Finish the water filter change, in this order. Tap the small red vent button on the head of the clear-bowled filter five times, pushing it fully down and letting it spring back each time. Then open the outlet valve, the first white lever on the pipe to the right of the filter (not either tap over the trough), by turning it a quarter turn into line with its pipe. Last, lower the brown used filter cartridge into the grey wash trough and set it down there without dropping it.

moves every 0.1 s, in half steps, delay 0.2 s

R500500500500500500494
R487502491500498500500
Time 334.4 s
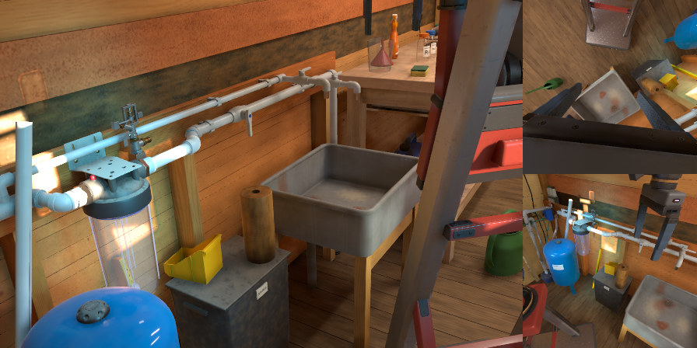C523 R590547607500600501401500484128e621452509

R465506478502492502482
R438510464504486504500
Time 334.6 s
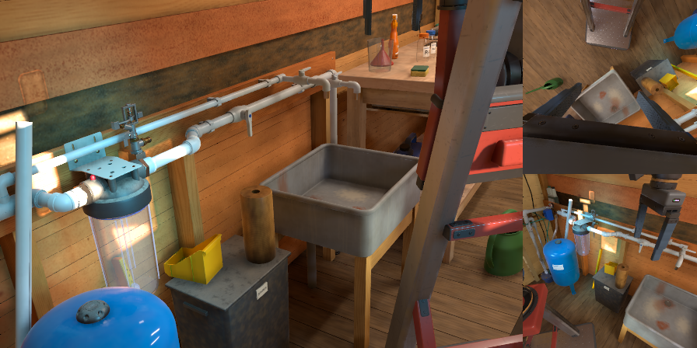C523 R590547607500600501401500483128e621452509

R419512451504484504477
R407514444506482504500
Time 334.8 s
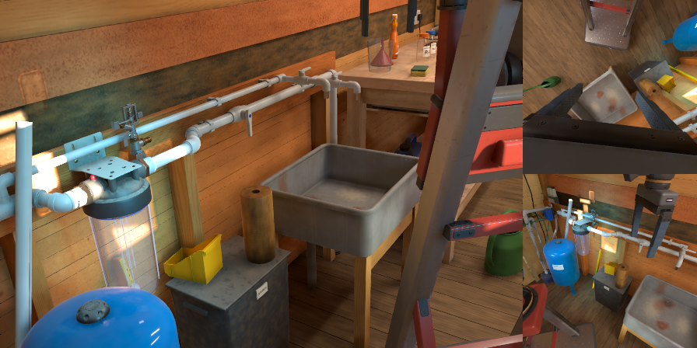C523 R585548604499600502402500480112e621452508

R403516442506480506488
R401516442504480506500
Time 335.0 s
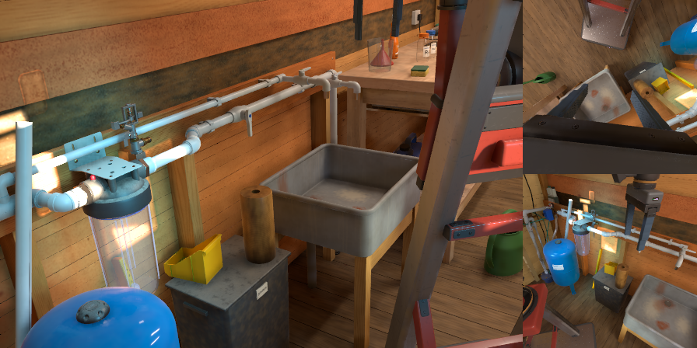C523 R576549598498600504404499473099e621452505

R403516442504480506489
R403516442503478508500
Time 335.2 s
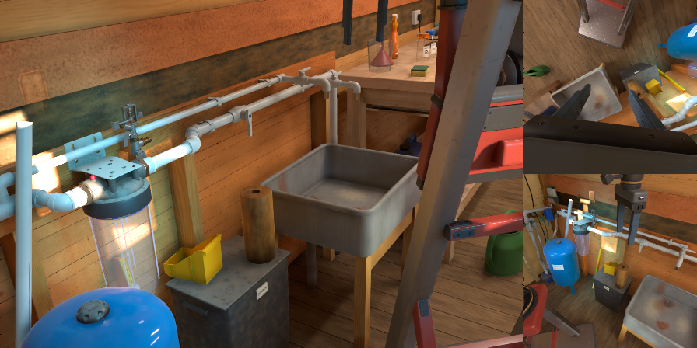C523 R565551592496600506406498466087e622451503

R403516444505478508488
R401518444506480506500
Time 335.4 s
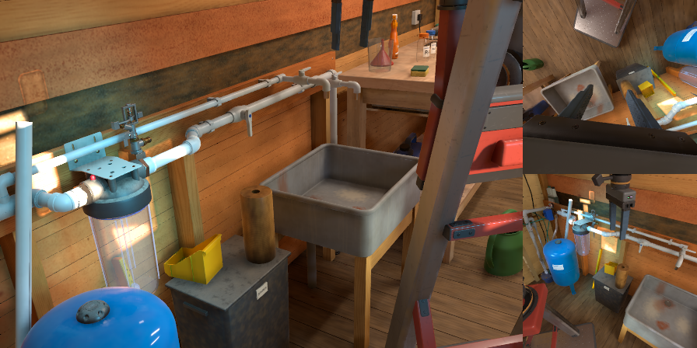C523 R555553586494600507409497459076e622451502

R399516442504480506489
R401516444503480508500
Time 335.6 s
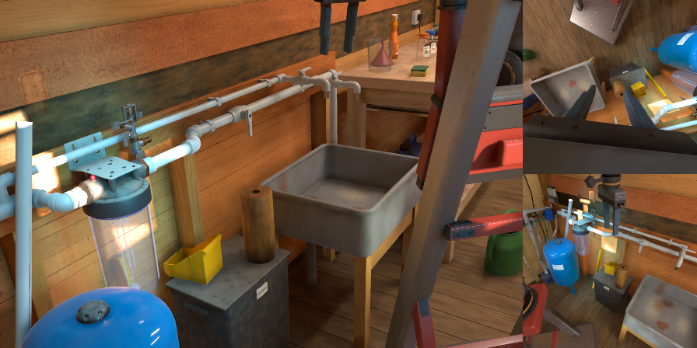C523 R545555580491599509412496452064e621451502

R401518446503480508488
R401518446504480506500
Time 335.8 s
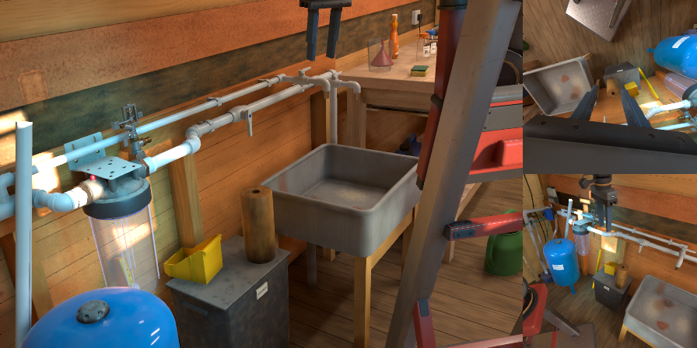C523 R534556574489599510416496446053e619452504

R399518446504480506489
R399518444503478508500
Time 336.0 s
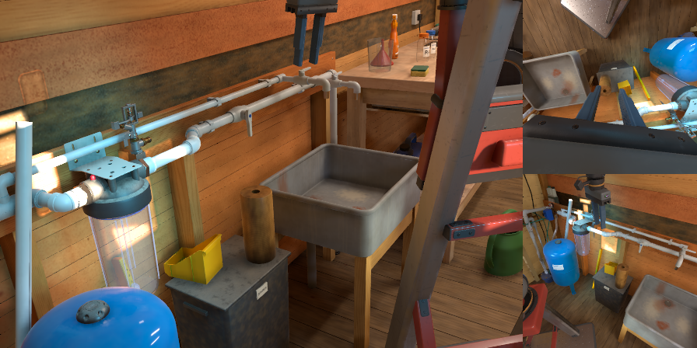C523 R523558568486598510421495439041e616452505

R401518446503478508488
R401518446506480506500
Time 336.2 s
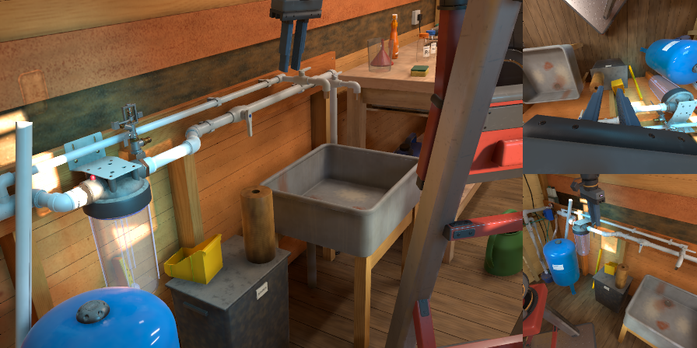C523 R513560562483598511425495434030e612452507

R401518448506480506490
R399518448503480508500
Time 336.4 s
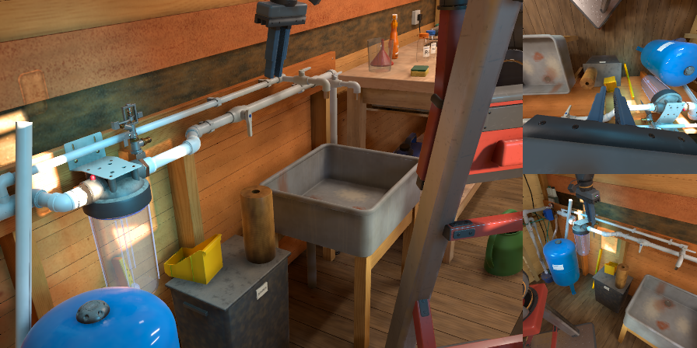C523 R502562556480597511431494428018e607453508

R401518448503480508494
R399520448506480506500
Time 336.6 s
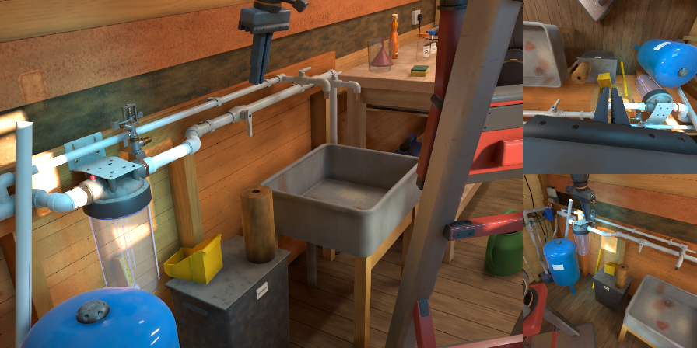C523 R491564550478597512437495423006e600454509

R399520448506478506500
R399520448504478506500
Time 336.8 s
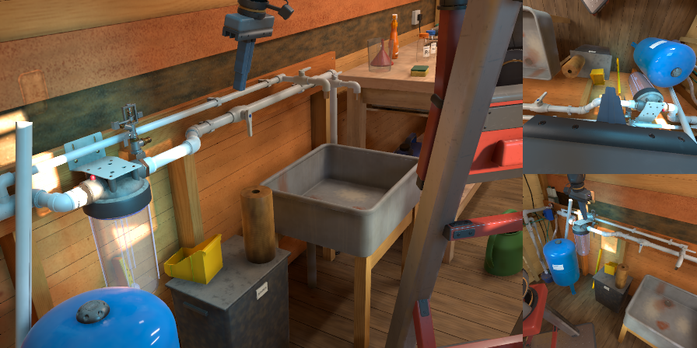C523 R481566544475596512443495418000e594456509

R399520450504480506500
R399522452503480508500
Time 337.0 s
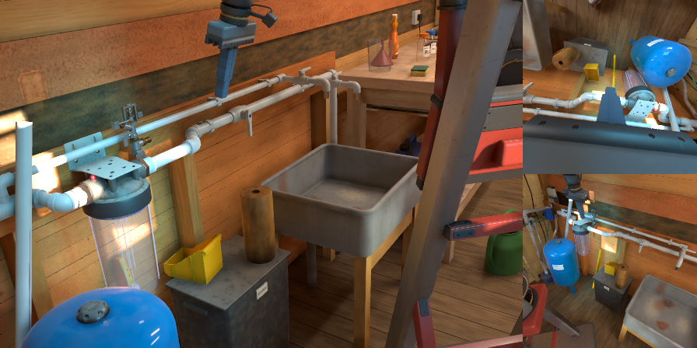C523 R470568538472595511450496414000e586459509

R399522450505480508500
R399520452506480506500
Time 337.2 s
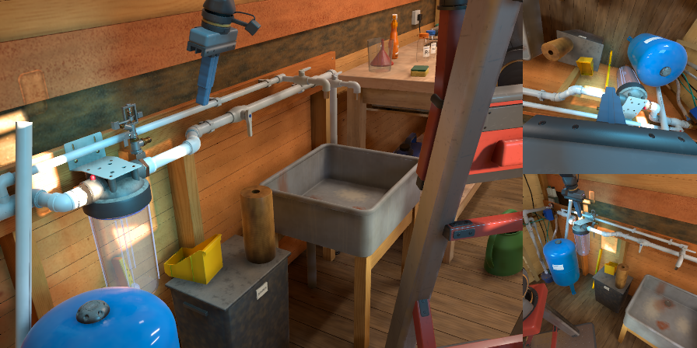C523 R459571533470595511456496410000e578462509

R399522452504478506500
R399522454503480508500
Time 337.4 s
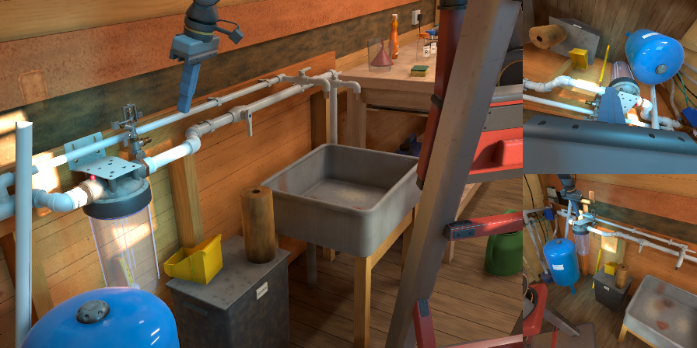C523 R448573527467594511463497407000e570466508

R399522454505480508500
R399524454504482506500
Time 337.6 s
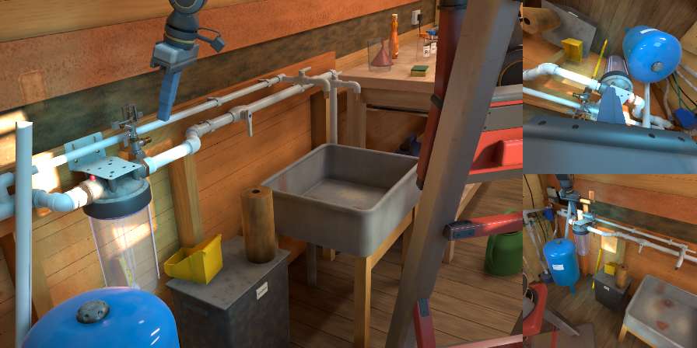C523 R437575522464593509471498404000e562471507

R399524456502488504500
R404524460502494504500
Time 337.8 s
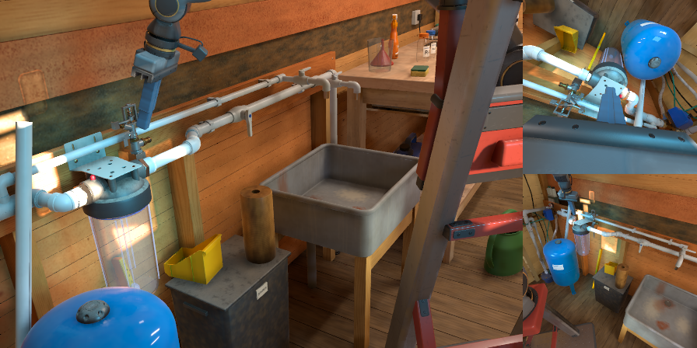C523 R426578516462592508477500403000e555477505

R416522467
R434516474
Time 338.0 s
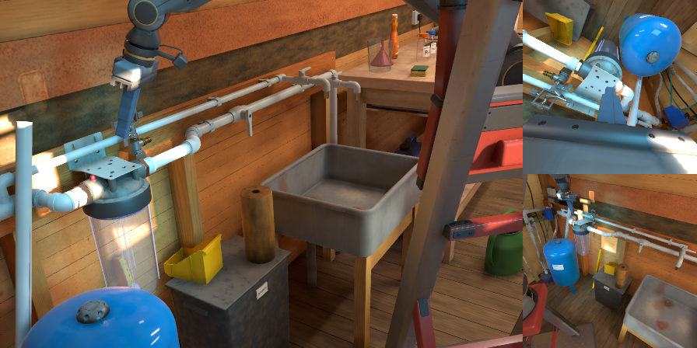C523 R415580511461592508481500402000e546485503

R449514481
R469508488
